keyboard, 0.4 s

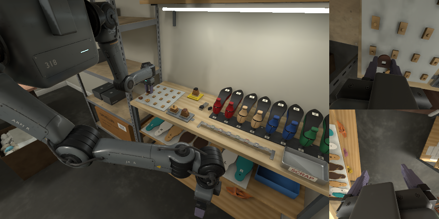R 110 583 263, 0 100 0, -36 0 -93, 94. L -151 639 1143, 0 100 0, 82 0 -57, 37. Base. Camera 699, -2 59 81, 100 4 0

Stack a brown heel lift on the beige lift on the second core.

L> d59 r13 s70 e1 x10
